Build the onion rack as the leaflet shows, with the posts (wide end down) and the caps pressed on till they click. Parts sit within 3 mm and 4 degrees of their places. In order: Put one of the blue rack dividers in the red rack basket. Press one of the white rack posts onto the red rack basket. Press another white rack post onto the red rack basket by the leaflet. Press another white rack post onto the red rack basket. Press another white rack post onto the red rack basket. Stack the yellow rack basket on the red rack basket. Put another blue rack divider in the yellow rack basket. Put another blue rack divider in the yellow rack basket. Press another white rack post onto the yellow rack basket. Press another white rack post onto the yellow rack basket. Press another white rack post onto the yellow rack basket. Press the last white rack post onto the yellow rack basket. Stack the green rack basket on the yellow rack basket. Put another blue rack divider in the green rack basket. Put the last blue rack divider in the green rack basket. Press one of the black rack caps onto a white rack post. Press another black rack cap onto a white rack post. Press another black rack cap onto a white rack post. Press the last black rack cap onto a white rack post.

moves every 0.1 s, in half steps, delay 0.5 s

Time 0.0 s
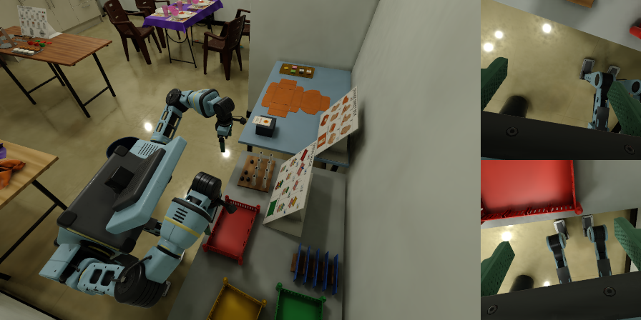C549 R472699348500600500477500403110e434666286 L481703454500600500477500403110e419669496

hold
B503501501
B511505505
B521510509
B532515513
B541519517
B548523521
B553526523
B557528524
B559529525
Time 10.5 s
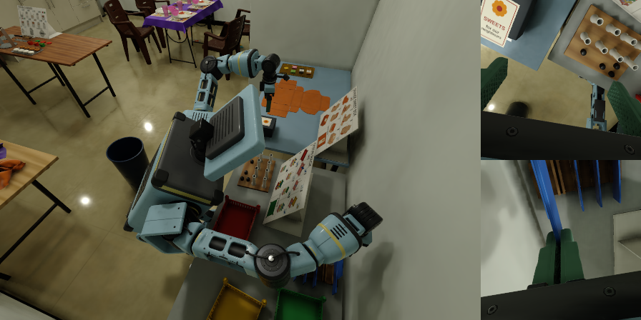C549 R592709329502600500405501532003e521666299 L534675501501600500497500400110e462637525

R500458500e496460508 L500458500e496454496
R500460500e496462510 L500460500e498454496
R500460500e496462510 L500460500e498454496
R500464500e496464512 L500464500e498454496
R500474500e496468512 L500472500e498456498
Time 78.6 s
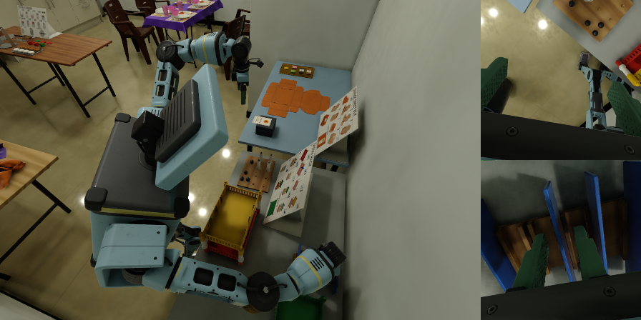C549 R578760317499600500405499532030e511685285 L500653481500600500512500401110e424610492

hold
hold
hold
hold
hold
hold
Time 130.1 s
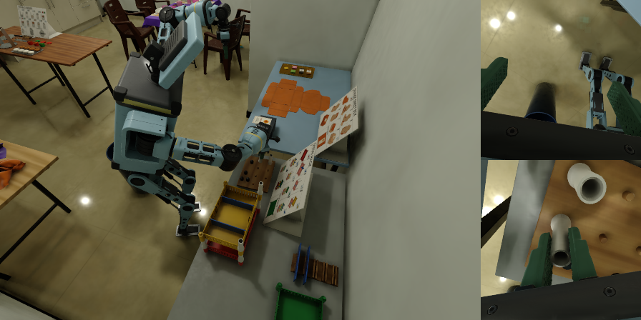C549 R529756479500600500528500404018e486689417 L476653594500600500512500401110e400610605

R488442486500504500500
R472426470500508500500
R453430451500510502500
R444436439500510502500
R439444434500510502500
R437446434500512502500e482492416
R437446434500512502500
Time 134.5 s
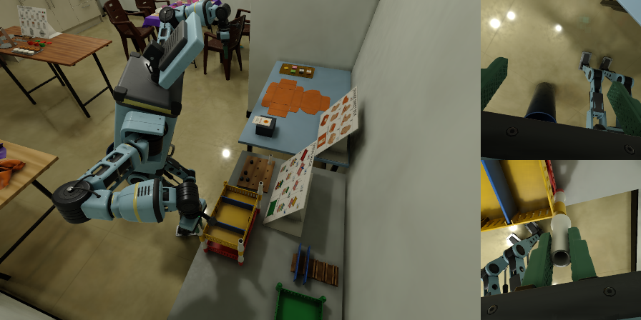C549 R458706342501600499469500405018e382644334 L476653594500600500512500401110e400610605

R500510500
R500510500
R500512500
R500512500
R500512500
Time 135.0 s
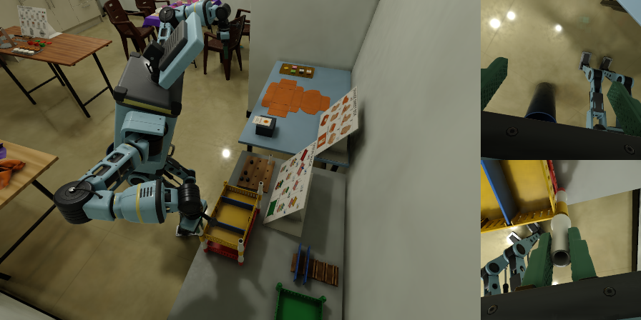C549 R458709343500600500469500405018e383644334 L476653594500600500512500401110e400610605

R500514500
R500518500
R498524500
R500500500
hold
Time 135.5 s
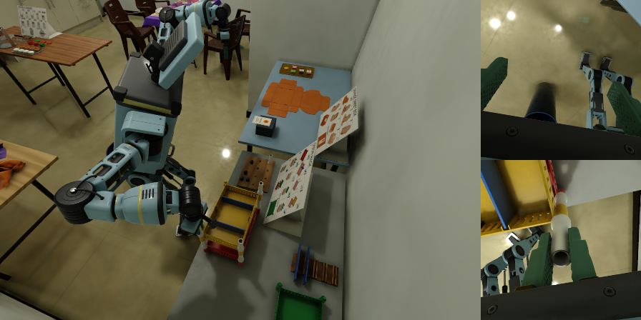C549 R458711343500600500469500405018e383644334 L476653594500600500512500401110e400609605

hold
hold
hold
hold
R500500500500500500516
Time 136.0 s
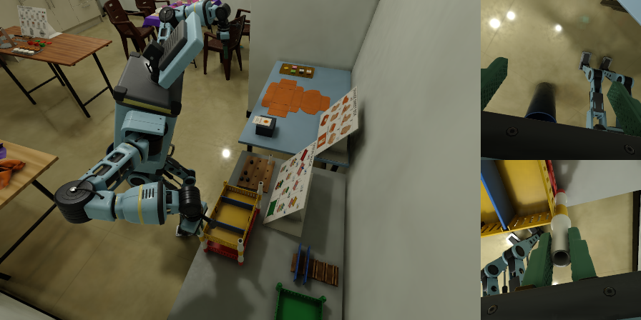C549 R458711343500600500468500405018e383644334 L476653594499600500512500401110e400610605

hold
hold
hold
R500484500
R500452500
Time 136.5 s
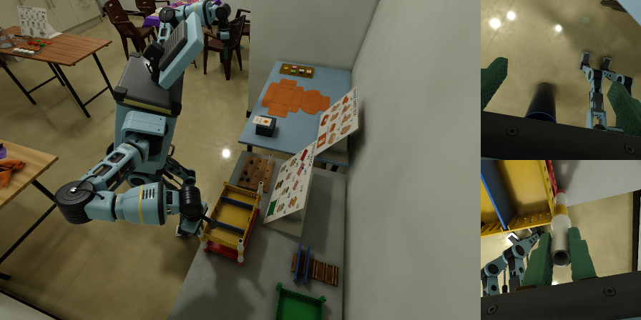C549 R458711343500600500468500405022e383644334 L476653594500600500512500401110e400610605

R506430511500498500505
R521426533500494500500
R538446556502490500503e547514483
R552478574502488500500e572522476
R558506585500488500500e590524477
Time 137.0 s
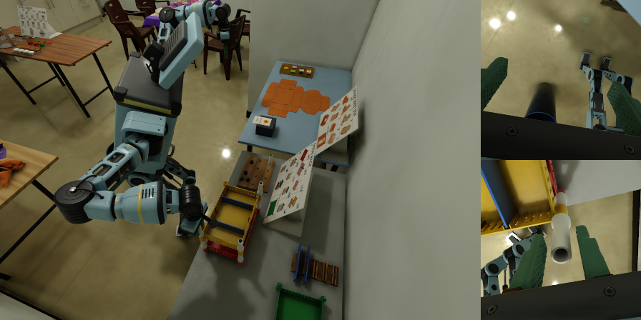C549 R458707343500600500469500405034e383643334 L476653594500600500512500401110e400610605

R560522588500490500500e602526483
R558528587500490500500
R558530587500488500500
R558532585502488500500
R558532585502490498500
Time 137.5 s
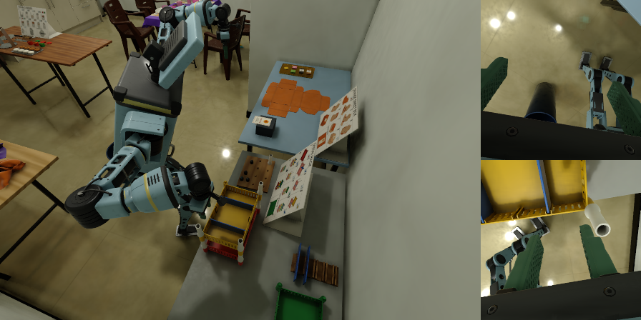C549 R468696359500600500477500403042e397646330 L476652594500600500512500401110e400609605

R556532585500490498500
R556532585500490500500
R556532585500488500500e605542544
R556532583500488500500
R558530583500490498500
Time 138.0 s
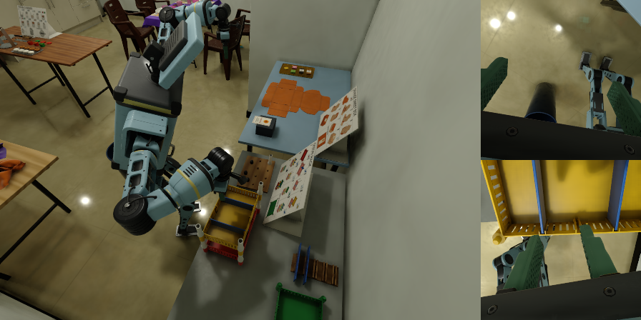C549 R484704382500600500487500401042e427658331 L476653594500600500512500401110e400610605

R556534585500490498500
R556532585500488498500
R556532585500488500500
R556532583500488500500
R556532585500488498500
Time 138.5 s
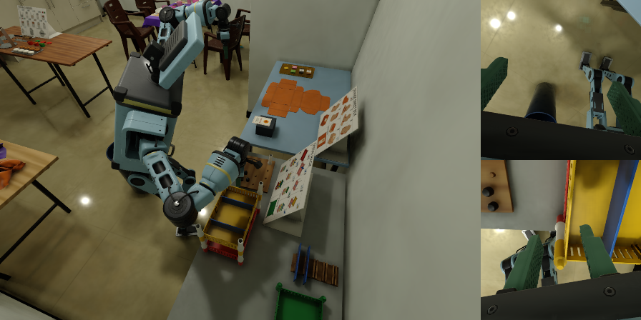C549 R499713406500600500497500400042e455670344 L476653594500600500512500401110e400610605

R556532583500490498500
R558532583500490498500
R558532583502490498500
R556530583502488498500
R556530583500488498500
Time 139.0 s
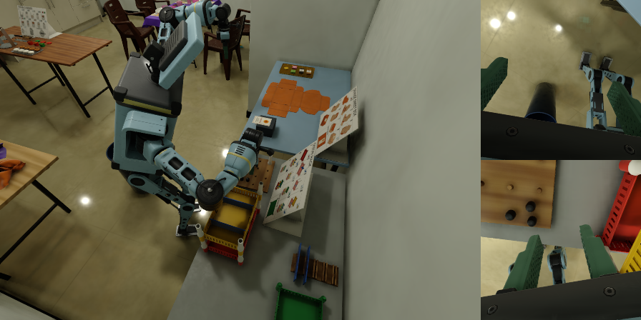C549 R514721429500600500508500400042e474678365 L476653594500600500512500401110e400610605

R558532583500488498500
R558534583500490498500
R558534583500490498500
R550536570500490498500
R539536550500492498500
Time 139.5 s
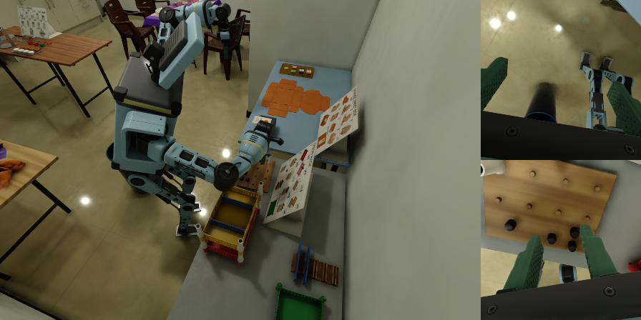C549 R529730452500600500518500402042e485681390 L476653594500600500512500401110e400610605

R524532530
R512524512500498498500
R504516501
hold
hold
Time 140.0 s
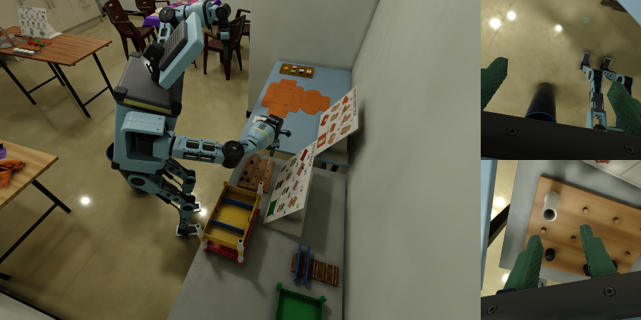C549 R542740473499600500527500404042e488681418 L476653594500600500512500401110e400610605

hold
hold
R502520498
R502540498500500502500
R500552498
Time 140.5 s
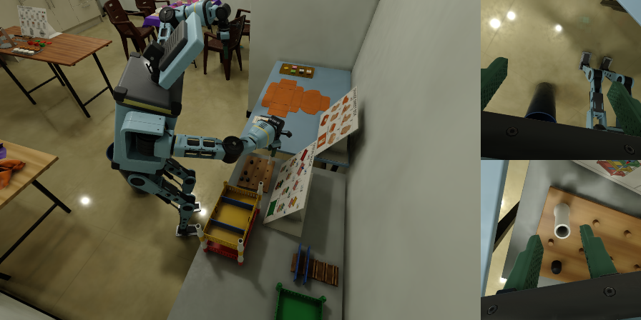C549 R543743475500600500528500404042e488682422 L476653594500600500512500401110e400610605

R500548498
R500538500
R500522500
R500508500
R500502500
hold
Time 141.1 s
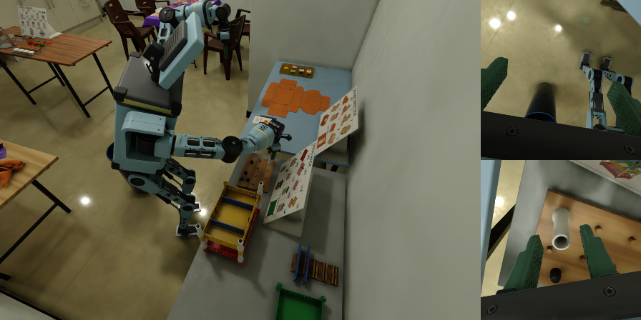C549 R544752474499600500528500404042e486685426 L476653594500600500512500401110e400610605

R500500500500500502460
R500500500500500502460
R500500500500500500467
hold
R500502500
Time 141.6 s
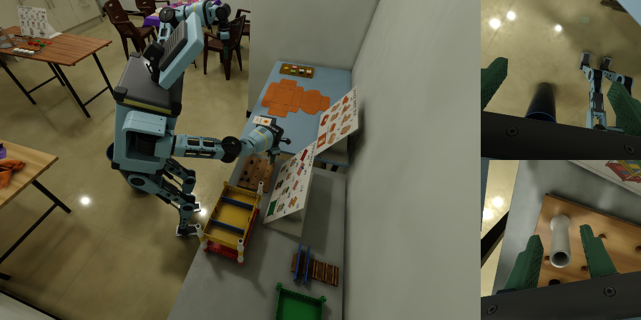C549 R544756474499600500528500404042e485686427 L476653594500600500512500401110e400610605

hold
hold
R493472503
R485442508
R461428515
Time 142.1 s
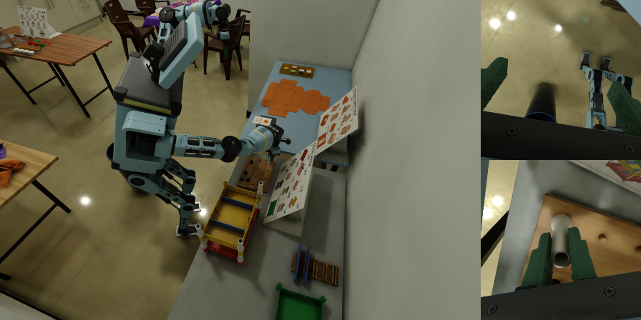C549 R544756474499600500528500404018e485686427 L476653594500600500512500401110e400610605

R436430525
R423438529
R416442532
R414446534502500500500
R414446536e499500494
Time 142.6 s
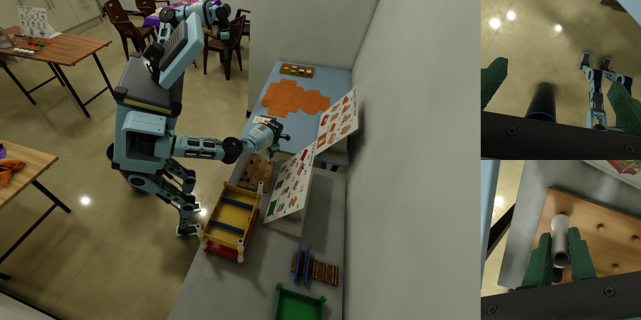C549 R539746476499600500528500404018e487684420 L476653594500600500512500401110e400610605

R412448535
R412448535
R414448536e508470513
R414446536e513450518
R414446536e513442522
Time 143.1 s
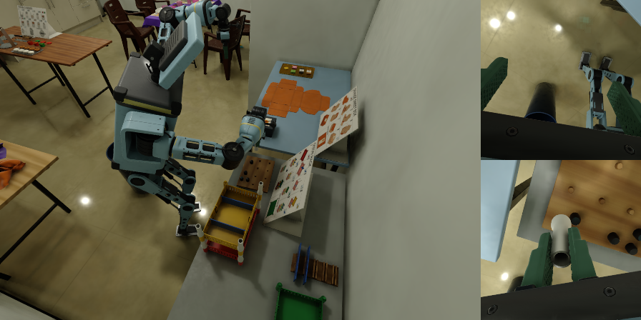C549 R517730484501600500528500404018e488682413 L476653594500600500512500401110e400609605

R412448535e510438528
R412446535e505446535
R414446534e502448541
R414448536e499442546
R416450534
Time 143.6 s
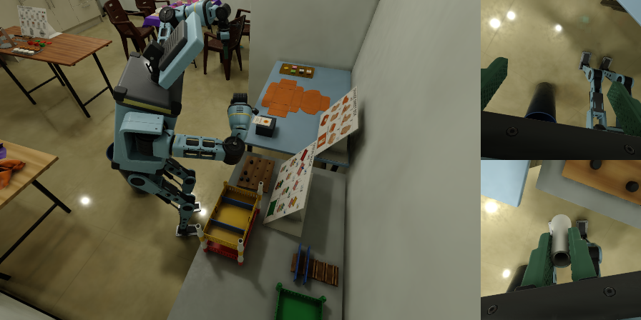C549 R494716493501600500528500404018e490673417 L476653594500600500512500401110e400610605

R427454528
R444466522
R470482512
hold
hold
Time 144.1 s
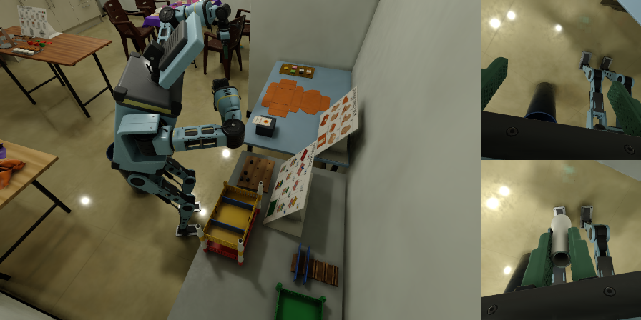C549 R470702501501600500528500404018e490658428 L476653594500600500512500401110e400609605

R502500500500502500500
hold
hold
hold
B500498500
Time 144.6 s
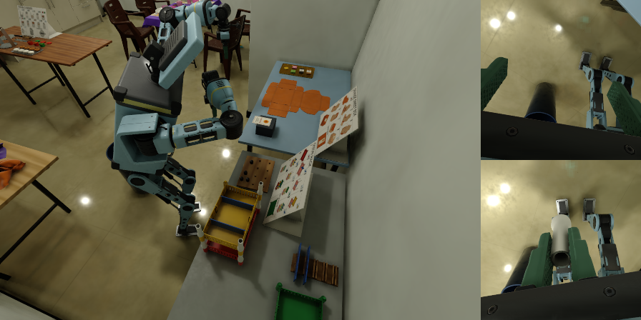C549 R462697504500600500528500404018e489656433 L476653594500600500512500401110e400610605

B500495500
B500492500
B501489500
B501485500
B501482500
B501479500
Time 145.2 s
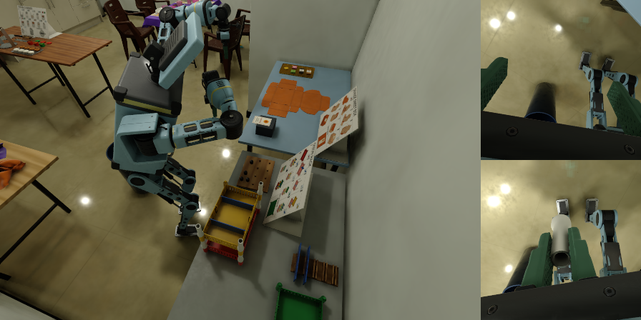C549 R463697504500600500527500404018e489656432 L476653594500600500512500401110e400610604

B501477500
B501474500
B501472500
B502469500
B502467500
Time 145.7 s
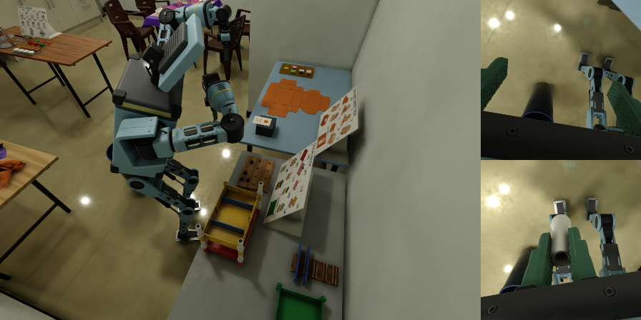C549 R464697496500600500527500404018e491656424 L477653586500600500512500401110e402610596

B502466500
B502465500
B502463500
B502462501
B502461501
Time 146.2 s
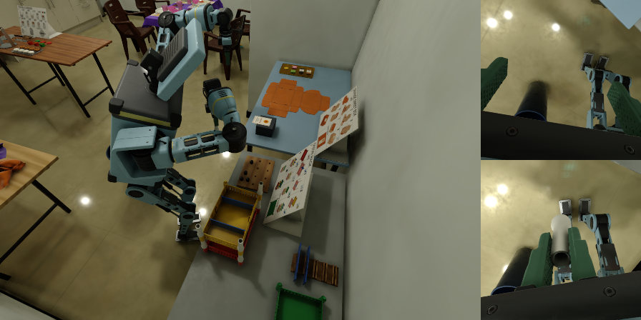C549 R467697481500600500527500404018e493656408 L480653571500600500512500401110e404610580

B502461500
B501461500
B501461500
R498500500 B502462500
B502463500
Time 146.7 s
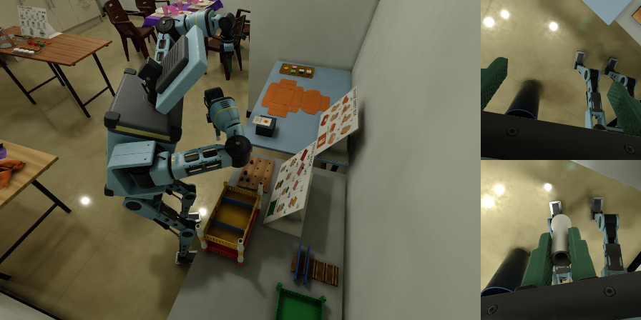C549 R470697461500600500527500404018e497656388 L484653551500600500512500401110e408610560

B502464500
B502465500
B502466500
B501468500
B501471500
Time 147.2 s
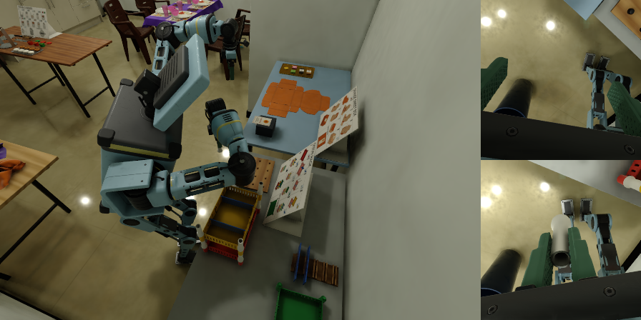C549 R474697440501600500527500404018e501656368 L487653530500600500512500401110e411610539

B501473500
B502475500
B501478500
B501481500
B501484500
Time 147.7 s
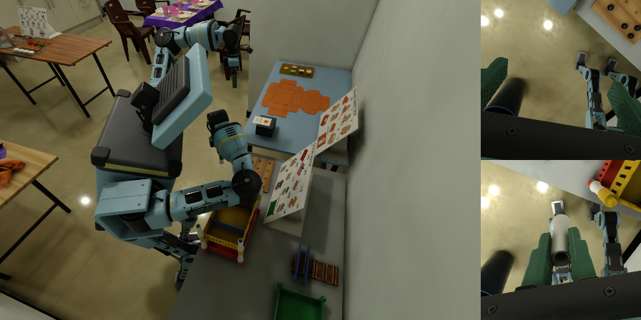C549 R477697422500600500527500404018e504656350 L490653512500600500512500401110e414610521

B501487500
B500490500
B500494500
hold
hold
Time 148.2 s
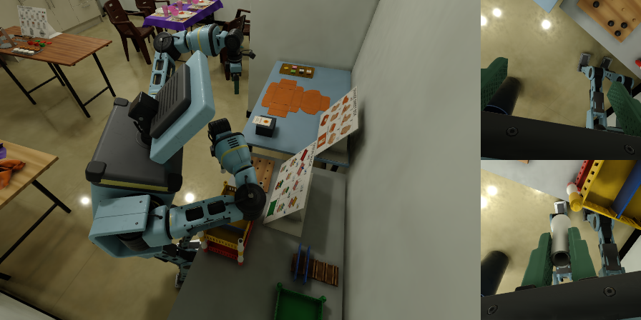C549 R479697410500600500527500404018e506656339 L493653500500600500512500401110e417610510

hold
hold
hold
R500516498
R502532498
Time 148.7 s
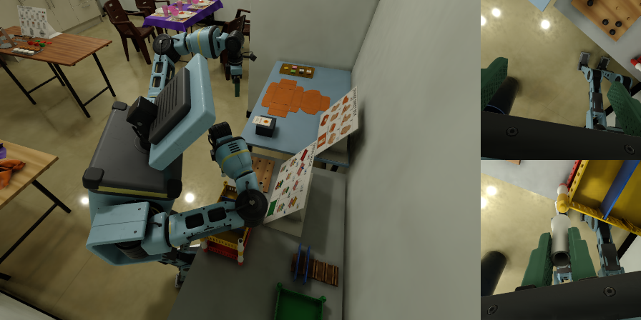C549 R480697406500600500527500404018e506656336 L493653496500600500512500401110e417610507

R502538498
R502532498
R502522498
R500512498
R500506500
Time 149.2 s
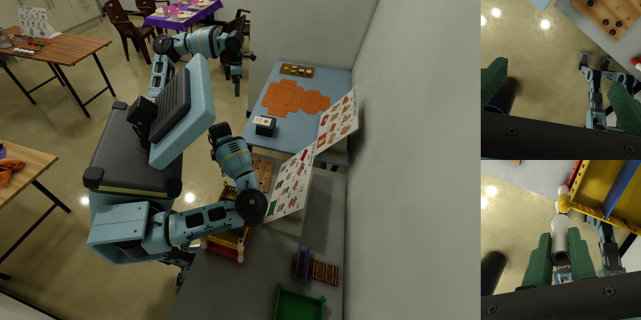C549 R480699406500600500527500404018e506658335 L493653496500600500512500401110e417610507

hold
hold
hold
R502500498500498500500
R505502497
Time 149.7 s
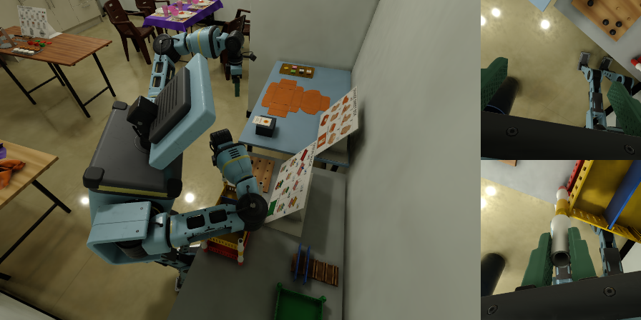C549 R480706406500600500527500404018e507661335 L493653496500600500512500401110e417610507

R505504497
R502508498498500502500
R500512500
R500512500500500500500
R500510500
R500512500
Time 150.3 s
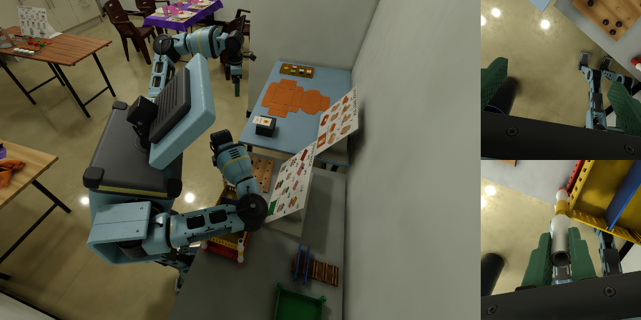C549 R481706406500600500528500404018e507661334 L493653496500600500512500401110e417610507

R500512500
R500512500
R500510500
R500510500
R500514500
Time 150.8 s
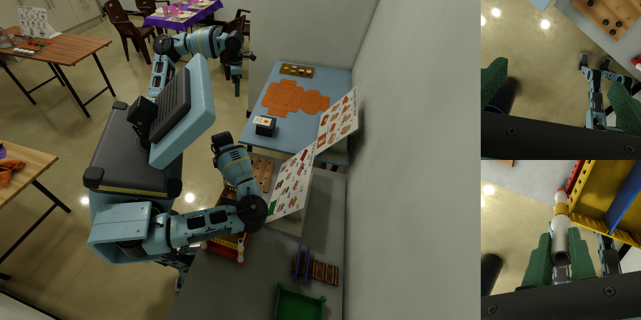C549 R481709406500600499528499404018e507663334 L493653496500600500512500401110e417610507

R500520500
R500524500
R500500500
hold
hold
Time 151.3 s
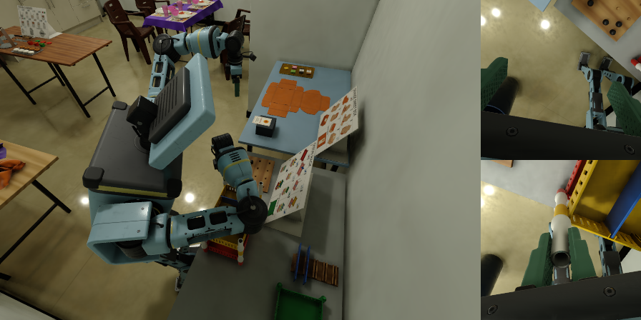C549 R481711406500600500528500404018e507663334 L493653496500600500512500401110e417609507

hold
hold
hold
R500500500500500498516
hold
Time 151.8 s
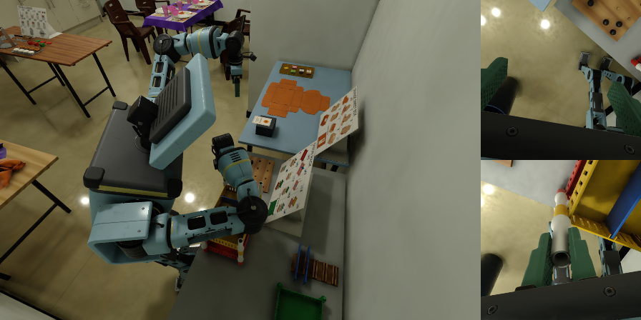C549 R481711406499600499528499404018e507664334 L493653496500600500512500401110e417610507

hold
hold
R500482500
R500452500
R506432489500502500506
R521428469500506502500e505444468
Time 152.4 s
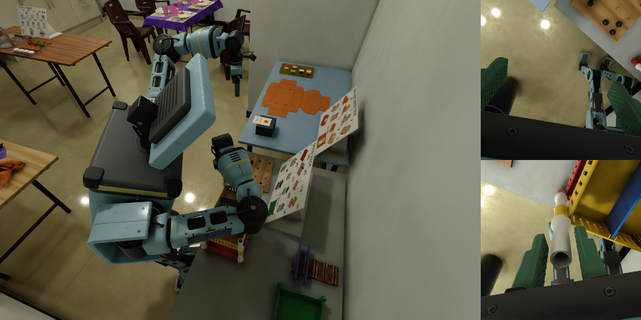C549 R481711406500600499528499404034e507663334 L493653496500600500512500401110e417610507

R539446445500510502504e507442438
R550480425500512500500
R555510413500512500500
R559524414500512500500
R557532416498512500500
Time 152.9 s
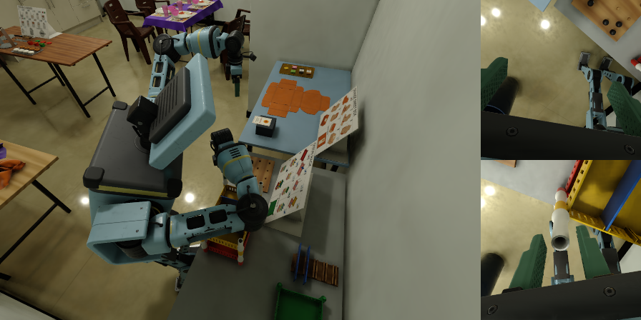C549 R482700404500600500527499404040e507655331 L493653496500600500512500401110e417609507

R555534415498512500500
R557534416500512500500
R557536416500512500500
R557536416500512500500
R555536417500512500500
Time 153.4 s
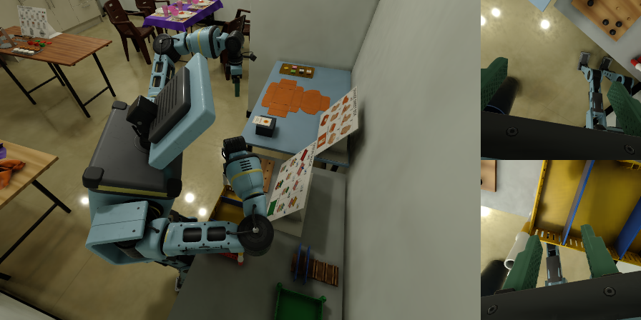C549 R497699383500600500516500401043e509655306 L493653496500600500512500401110e417609507

R557534416498512498500e470510431
R557534416498510498500e469506437
R557534416500512500500
R555536415500512500500
R557536416500512498500
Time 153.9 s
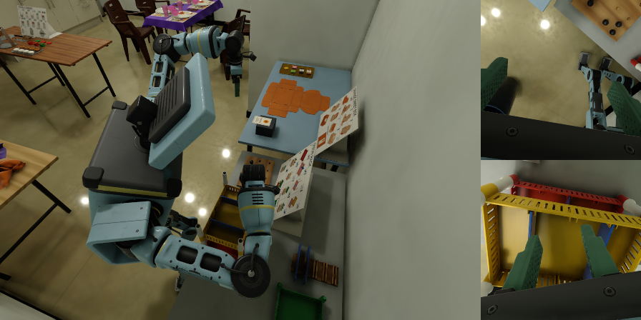C549 R512708360500600500505500400043e503662282 L493653496500600500512500401110e417609507

R557536416500512500500
R557534416498512500500
R555534415498512498500
R555534417500512498500
R555536417500512500500
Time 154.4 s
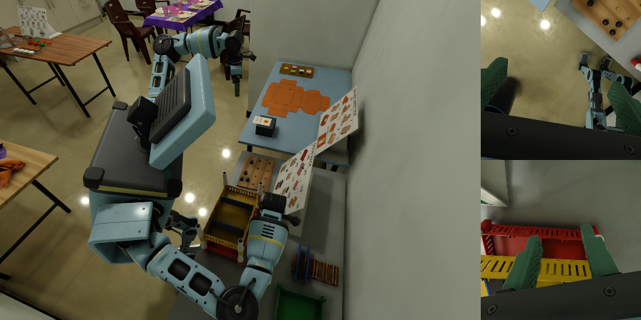C549 R528718338500600500494500400043e494665267 L493653496500600500512500401110e417610507

R557536416498512500500e491504493
R555538417498512498500e498504500
R549538428500510498500
R534540448500508500500
R521534469
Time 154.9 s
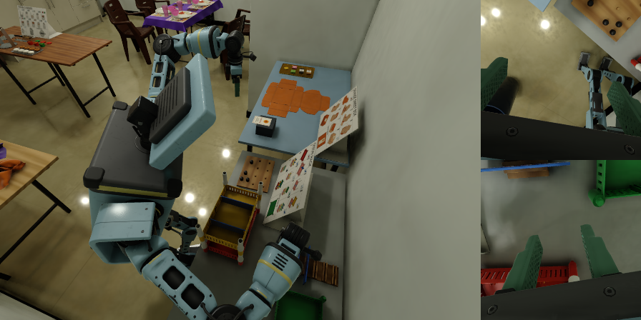C549 R544727315500600500482500402043e489668261 L493653496500600500512500401110e417610507

R510526487498502498500
R503514496
R500506500
hold
hold
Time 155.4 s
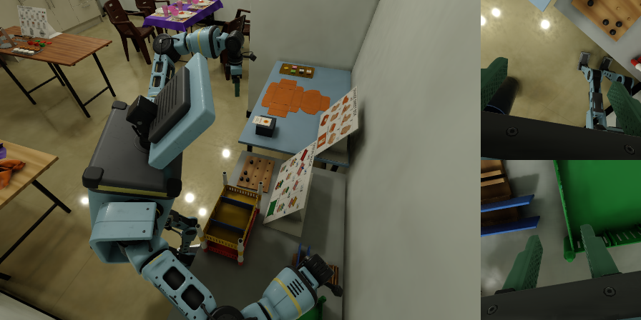C549 R556738297500600500473500404043e489671262 L493653496500600500512500401110e417609507

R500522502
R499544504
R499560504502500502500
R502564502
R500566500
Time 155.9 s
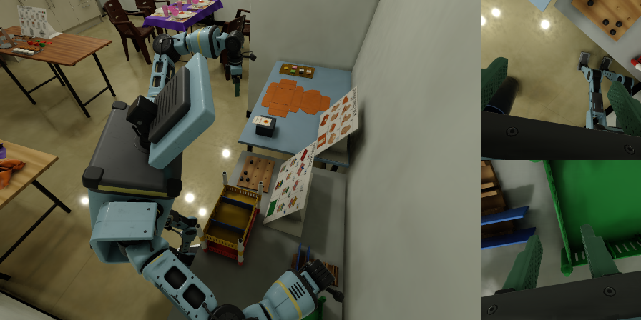C549 R557740296501600500473500404043e489671262 L493653496500600500512500401110e417609507

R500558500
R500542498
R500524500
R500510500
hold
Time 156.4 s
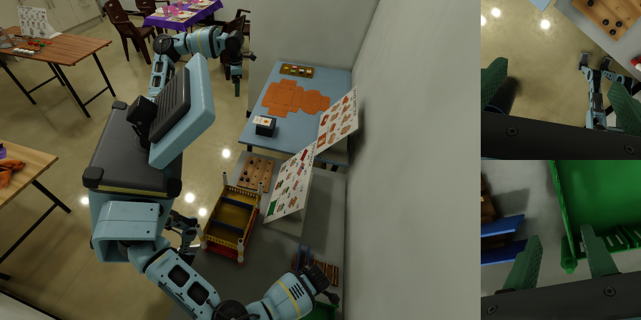C549 R557756297500600501473500404043e491678266 L493653496500600500512500401110e417609507

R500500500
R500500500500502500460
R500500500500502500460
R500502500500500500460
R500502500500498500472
